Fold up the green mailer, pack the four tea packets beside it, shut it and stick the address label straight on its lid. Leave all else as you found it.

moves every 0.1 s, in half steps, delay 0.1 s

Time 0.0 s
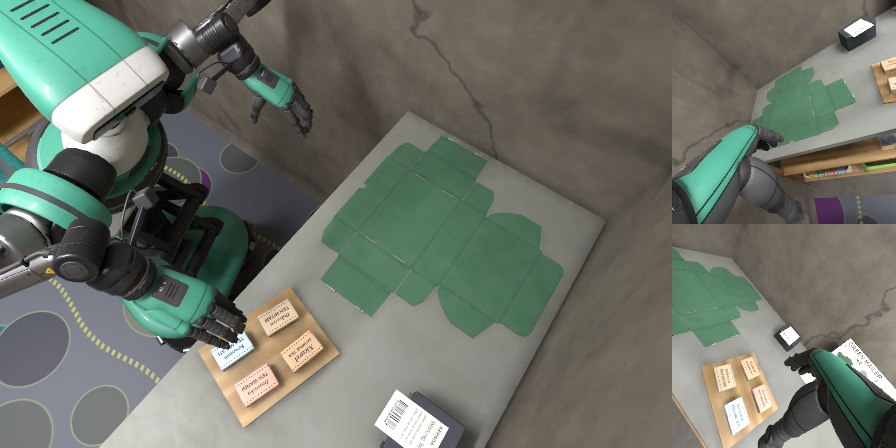C561 R449670299500600500595499470096t515488623i521606624m504606625r487607622l472604602e347651289 L469683407500600500405500531096t515512623i521394624m504394625r487393622l472396602e448663497

hold
R498494501 L498496501
R497484502e495484503 L498486501e504500495
R497472502499500498500e492468505 L496472500499500498500e507494493
R496462500e488452507 L496462500e501480494
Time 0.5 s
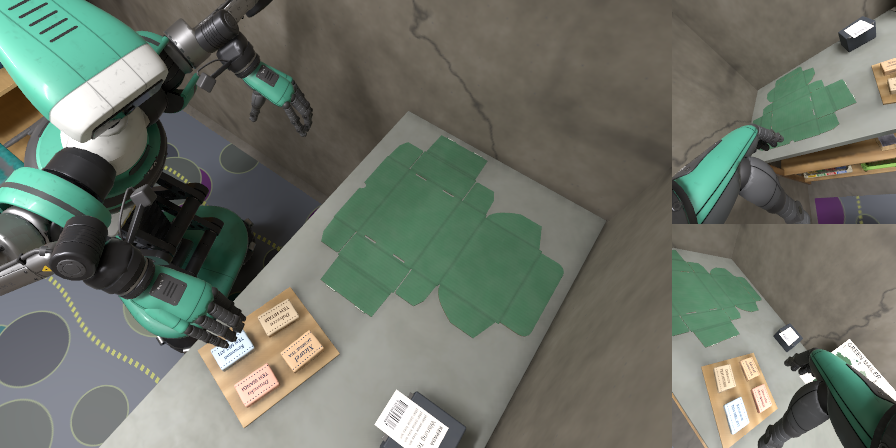C561 R449668300501600499595499470096t515488623i521606624m504606625r487607622l472604602e346650289 L469681407500600500405500531096t515512623i521394624m504394625r487393622l472396602e449663496

R496456500e489444509 L497456502e498472494
R496448500e490438511 L498450501e497470492
R500450500e492438510 L498450501e497466492
R500454500e492440510 L500452500502500499500e492464495
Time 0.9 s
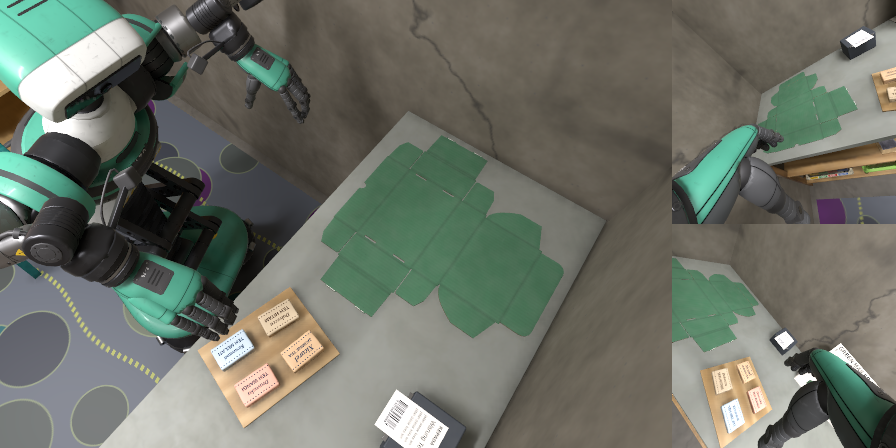C561 R448657300501600499595499470096t515488623i521606624m504606625r487607622l472604602e344638291 L468671407501600499405501531096t515512623i521394624m504394625r487393622l472396602e449658495

R500458500e492444510 L500458500e492464498
R500462500e493450507 L500462500e492468498
R500460500e494450506 L500462500e492468498
R500458500e493448507 L500458500e492466498
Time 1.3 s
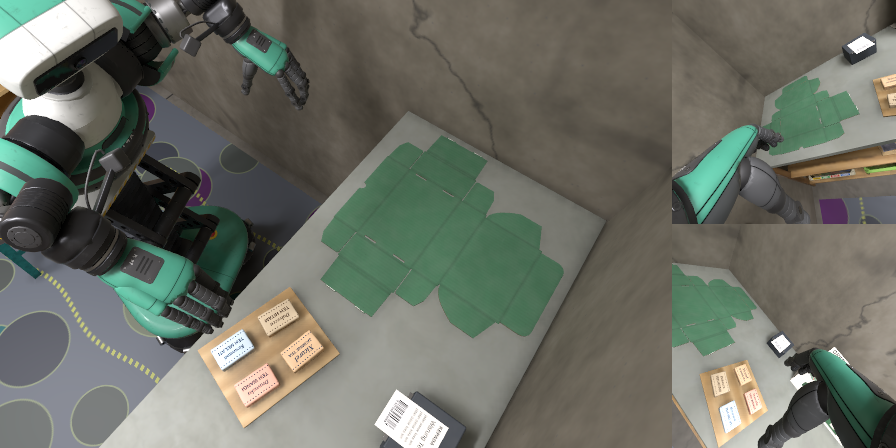C561 R448648300501600499595499470096t515488623i521606624m504606625r487607622l472604602e343626294 L468661408501600500405501531096t515512623i521394624m504394625r487393622l472396602e447650494

R500460500e493448507 L500460500e490464499
R500460500e495448508 L500460500e490466499
R500462500e494450506 L500462500e492466498
R502462499e496450505 L500462500e492466498
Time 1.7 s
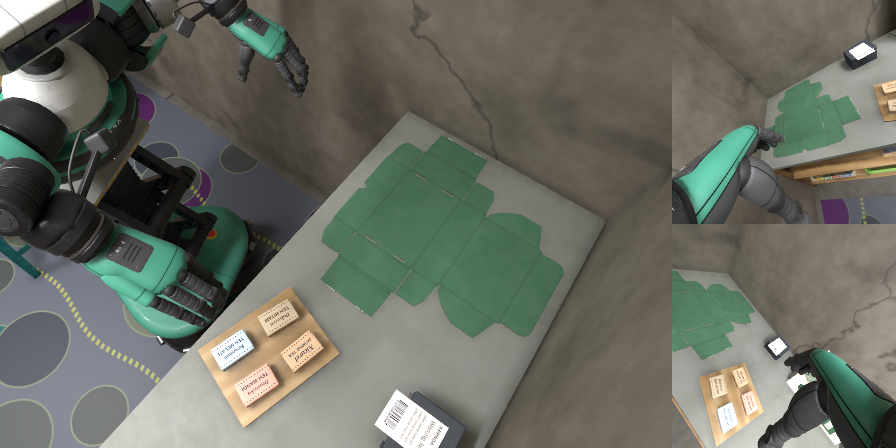C561 R448639300501600499595499470096t515488623i521606624m504606625r487607622l472604602e342614295 L468652407501600500405501531096t515512623i521394624m504394625r487393622l472396602e445642493

R502456499e497448507 L502456499e492464498
R500456500e497448507 L502456499e493464497
R500460500e497450507 L500460500e493466497
R502460499e499452506 L501460502e493468497
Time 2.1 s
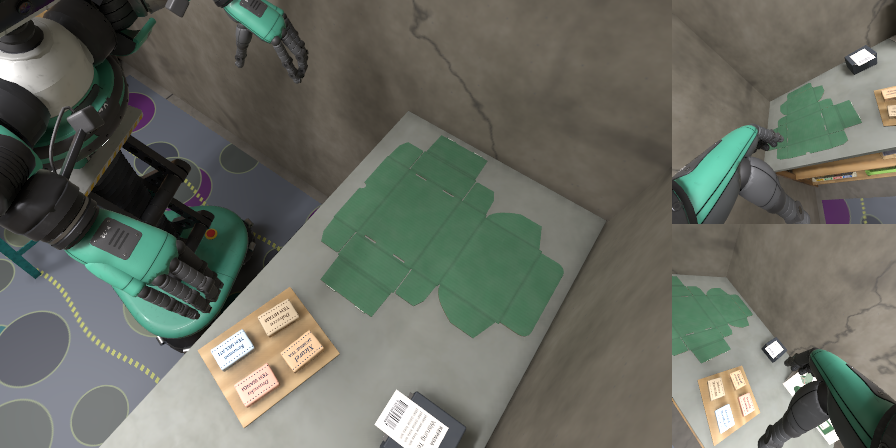C561 R448630300501600499595499470096t515488623i521606624m504606625r487607622l472604602e342603297 L468643407501600500405501531096t515512623i521394624m504394625r487393622l472396602e444634492

R503460501e499454506 L501460502e495468496
R503462501e499456506 L502462499e495470496
R500464500e499458503 L502466499e497472495
R500464500e499458503 L500464500e496474493
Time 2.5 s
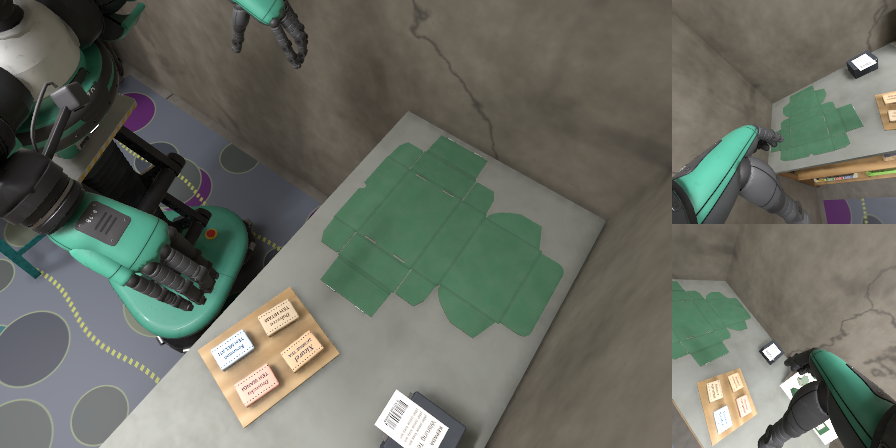C561 R448622300501600499595499470096t515488623i521606624m504606625r487607622l472604602e341593298 L468635407501600500405501531096t515512623i521394624m504394625r487393622l472396602e443628492

R502468499e499458503 L500468500501500502500e498476494
R502478499e500464500 L500478500e498484494
R502488499501500502500e502480499 L502488499e500498493
Le503508493
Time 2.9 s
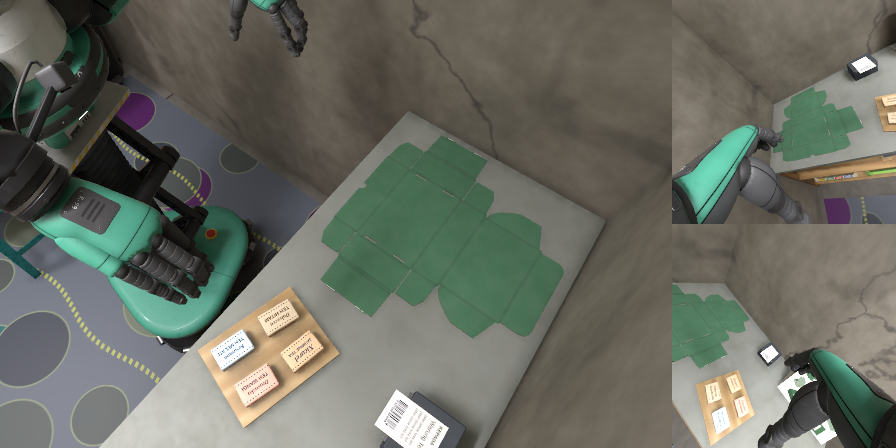C561 R449616299501600499595499470096t515488623i521606624m504606625r487607622l472604602e341584298 L468629407500600500405500531096t515512623i521394624m504394625r487393622l472396602e442623490

hold
hold
hold
hold
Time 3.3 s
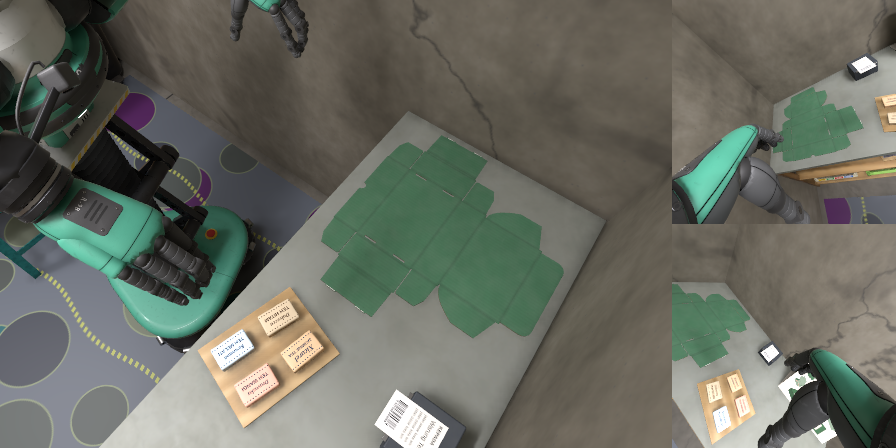C561 R449616299500600500595500470096t515488623i521606624m504606625r487607622l472604602e342583298 L469629407500600500405500531096t515512623i521394624m504394625r487393622l472396602e442624489

L500496500
L505496497499502498500
L516494492498506497500e505516490
L530494488498508494500e510530475
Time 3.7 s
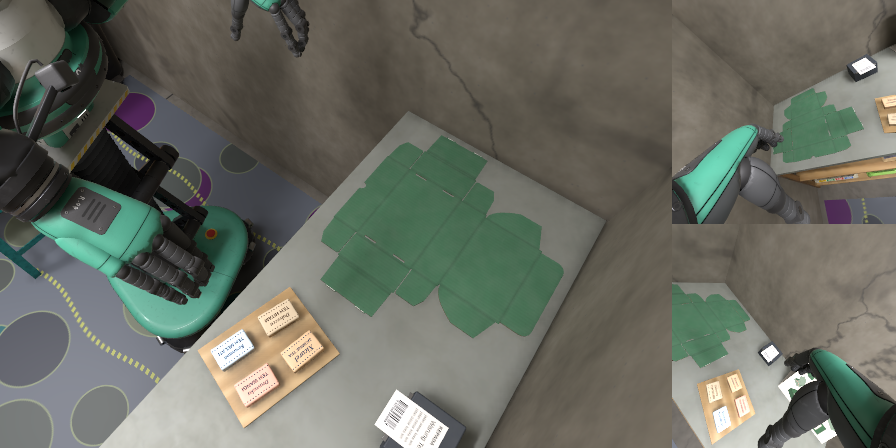C561 R449616299500600500595500470096t515488623i521606624m504606625r487607622l472604602e342583298 L469629407501600500405501532096t515512623i521394624m504394625r487393622l472396602e442624489

L544496483497510492500e512544466
L555500486497512492500e511558457
L568512494497510495500e507576452
L580530506498506497500e501586450
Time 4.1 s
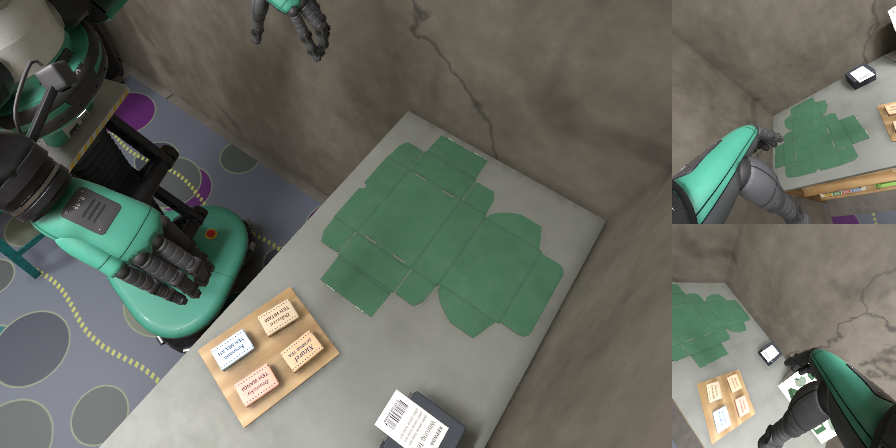C561 R449616299500600500595500470096t515488623i521606624m504606625r487607622l472604602e342583298 L480629404505600498408506539096t515512623i521394624m504394625r487393622l472396602e445633482

L587556520501504502500e490596447
L586586537504500507500e479600449
L577616553507496515500e469602451
L562646562511494521500e458600453
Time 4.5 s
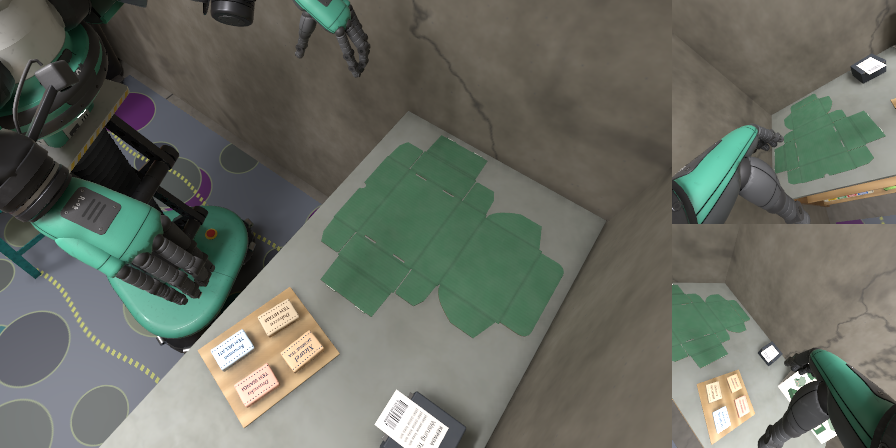C561 R449616299500600500595500470096t515488623i521606624m504606625r487607622l472604602e342583298 L498643409501600498409502541096t515512623i521394624m504394625r487393622l472396602e443652471

L540662569515496526500e451590458
L517666570516496528500e448580467
L498656563516498528500e449566473
L486630552514500525500e457550478
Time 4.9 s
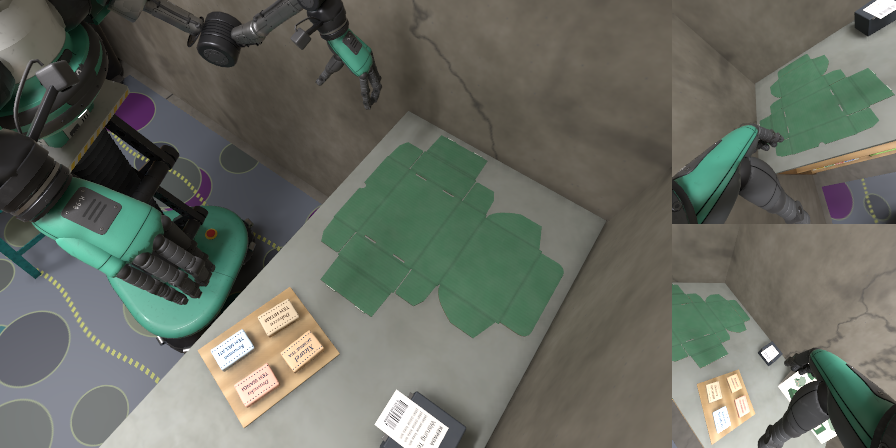C561 R449616299500600500595500470096t515488623i521606624m504606625r487607622l472604602e342583298 L504678424480598507410479537096t515512623i521394624m504394625r487393622l472396602e433672462

L482594538509500518500e467534486
L485554521505500511500e481520493
L494520509e493508497
hold
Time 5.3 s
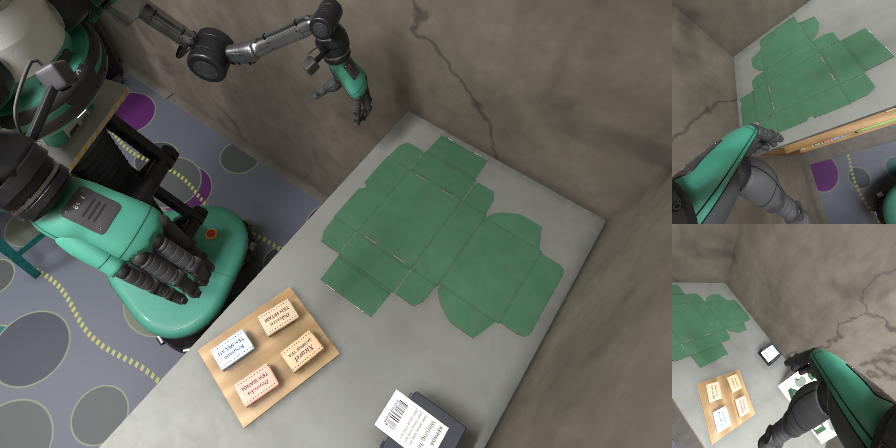C561 R449616299500600500595500470096t515488623i521606624m504606625r487607622l472604602e342583298 L501696431468594512413466536096t515512623i521394624m504394625r487393622l472396602e426680459

L500498500502500499500
hold
hold
R498500497
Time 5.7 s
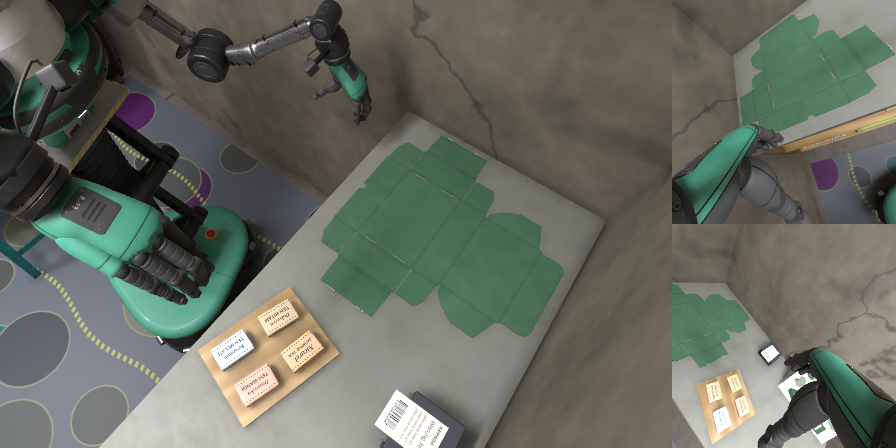C561 R449616299500600500595500470096t515488623i521606624m504606625r487607622l472604602e342583298 L501696431468594513413466536096t515512623i521394624m504394625r487393622l472396602e426681459

R493502490497498499500
R486504478496496500500
R477508467493494500500
R467514457489492502500
